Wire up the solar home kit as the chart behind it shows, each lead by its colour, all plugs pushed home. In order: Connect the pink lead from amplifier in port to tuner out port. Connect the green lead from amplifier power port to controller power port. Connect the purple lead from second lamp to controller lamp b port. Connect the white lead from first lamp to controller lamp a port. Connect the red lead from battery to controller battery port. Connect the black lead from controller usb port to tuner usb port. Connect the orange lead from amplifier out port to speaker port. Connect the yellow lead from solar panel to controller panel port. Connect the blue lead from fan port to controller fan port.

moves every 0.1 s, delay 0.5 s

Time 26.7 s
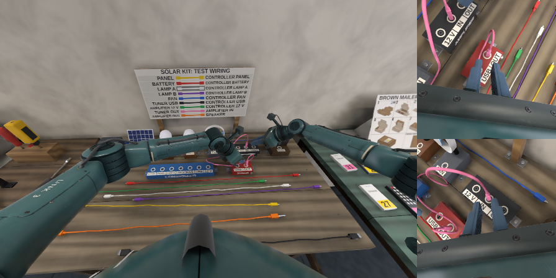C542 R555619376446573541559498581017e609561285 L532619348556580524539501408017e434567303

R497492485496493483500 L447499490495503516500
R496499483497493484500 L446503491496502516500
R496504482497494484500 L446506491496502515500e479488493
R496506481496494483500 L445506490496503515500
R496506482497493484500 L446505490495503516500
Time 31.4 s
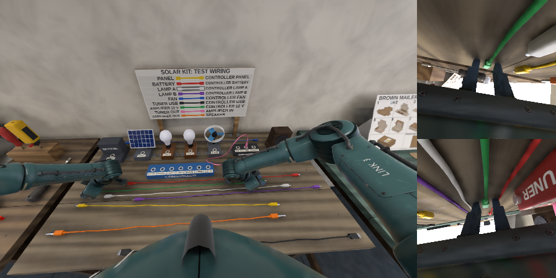C542 R560641335574564518476499597021e572557309 L367641322423564494508500400025e380555278

hold
hold
hold
R500501501
R499497501 L501497501
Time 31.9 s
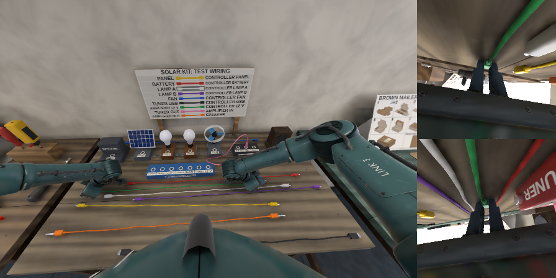C542 R560641335575564518477500597010e572557309 L367641321424564494508500400010e380554278

R497490502500500501500 L504491501
R495481502501502503500 L512481502500500498500
R494476504502504506500 L521474503501499494500
R494476507504506510500 L531472507503498490500
R495477510505508512500 L537473508503497488500
R496477512505509514500 L541472509503497486500e499485501
R496478512505509515500 L541473509503498485500e500484502
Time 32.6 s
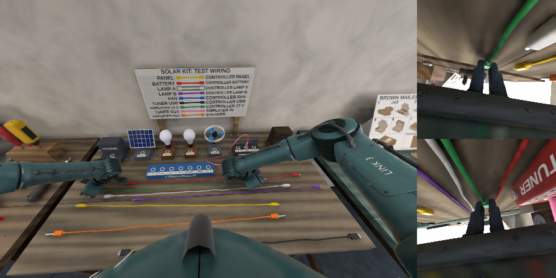C542 R559638335574565518477499597010e573555308 L368638321424565494508500400010e380553277

R496478512506509515500e519485493 L541473510504498485500
R496478512506509515500e518484493 L542473510504497485500
R496478512505509515500e519488492 L542474509503497485500
R495478511505509515500e519493491 L542475509503498485500
R496478512506510515500e517492490 L544478511504498485500
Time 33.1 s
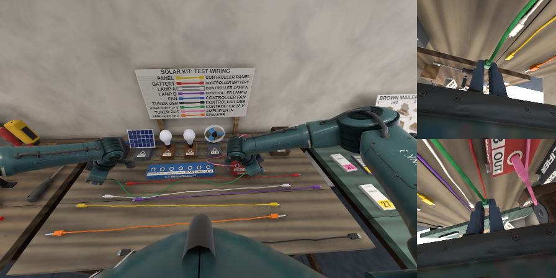C542 R556625340561578515491488599010e582547307 L387623325440580495512503401010e377546276

R496480512506509514500 L546486510504497485500
R494482514506509514500 L547494510503497485500
R493486517505509515500 L549499511503498485500
R492493520505509515500 L550501512504498485500
R491498522506509515500 L550501512504497485500
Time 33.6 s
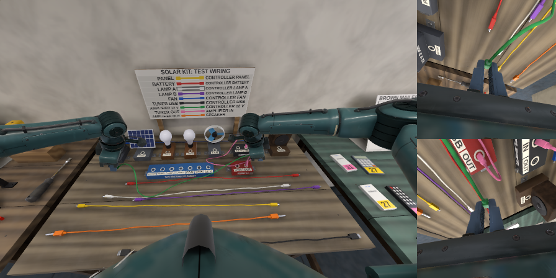C542 R554613346539591516513477596010e592541302 L409609330464593499517506402010e378540277

R491501524506509515500 L550501511504497485500
R490501525506509515500 L551501511504498485500
R489501525506509515500 L551501511504498485500e514507512
R489501524506509515500 L550501511504497485500e515507512
R490500524506509515500 L550500511504497485500e515509511
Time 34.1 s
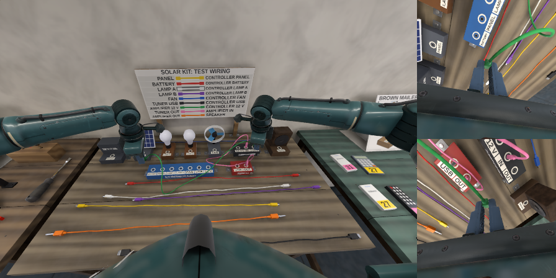C542 R550606355517596521536474590010e598539299 L436606336491599505524507403010e384541284

R490501524506509515500 L550500512504498485500e515512510
R490502523506509515500e499507500 L550501512504498485500e518513511
R490503521506509515500 L550502511504497485500e517514509
R493507516506509515500 L548503511504497484500e516516507
R496514510506509515500 L542507510504498485500
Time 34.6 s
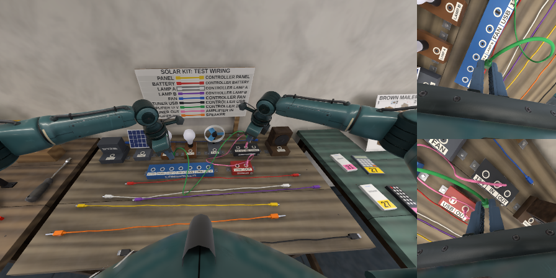C542 R545606369494595531558478579010e599543298 L464607342518598511531506405010e392545291

R498518505506509515500 L530517507504498486500
R498521501505509514500 L517528503504498486500
R499524500504507511500 L506534501504498489500
R499525500503505507500 L501533501503498493500
R500522500502503504500 L500527500
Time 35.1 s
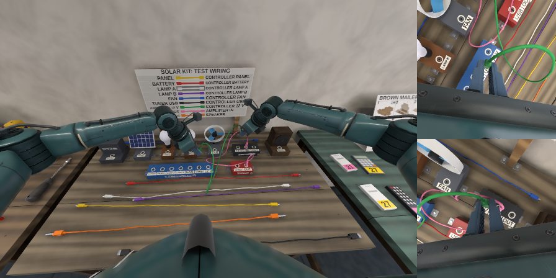C542 R541609379475587543575489565010e599548298 L490608348544588519536502407010e402553297

R500516500 L499518500
R500508500 L499508500
hold
hold
R500505499 L500505499
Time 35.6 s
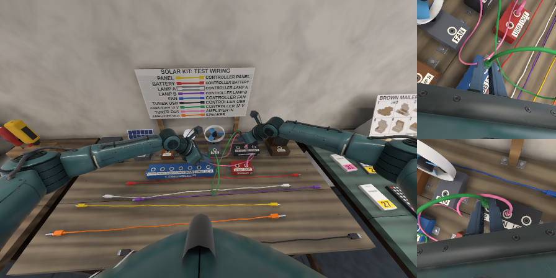C542 R540621380465577554584500554010e602558293 L497622349559577525540500408010e403566294

R500509499 L500510499
R500510500 L500511499
R500508500 L500509500
R500507500 L500507500e501499501
R500507500 L499507500
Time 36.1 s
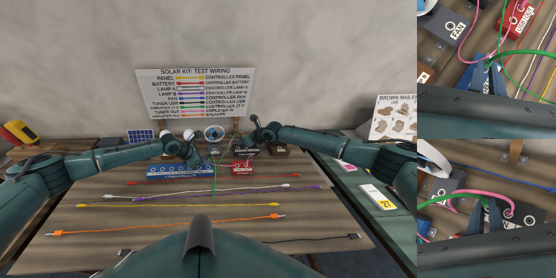C542 R540624380465576554584500554010e601560293 L497626349559577526540500408010e404569293

R500507500 L500507500
R500508499 L500508500
R500508499 L500508500
hold
hold
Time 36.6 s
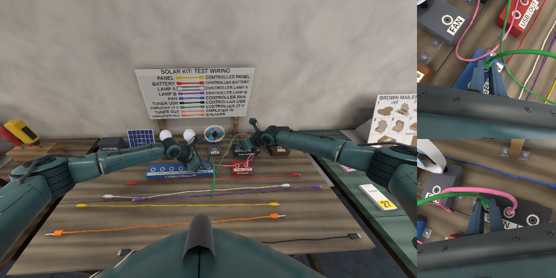C542 R540628380465576555584500554010e600562293 L497630349559576526540500408010e405570293

R500509499e498499502 L500509500
R500512499 L500511499
R500514499 L500514499
R500515499 L500515499
R500515499 L500513499
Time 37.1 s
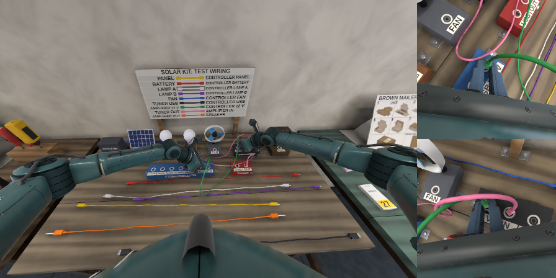C542 R540629381465575555584500554010e600563294 L497631350560576526540501408010e405571293

R500511499
R500508499 L500508499
R500504499 L500504499
R500502499 L500502499
R500500499 L500500499
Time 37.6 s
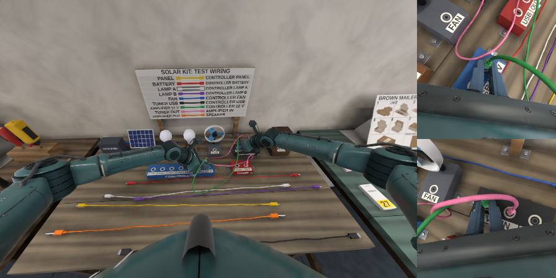C542 R540631381464575556584499554010e600563294 L497633350560575527540501408010e405572293

hold
hold
R500500499499500500510 L500500499499501500510
R500500499499500500509 L500500499499501500509
L500500500500500500500
hold
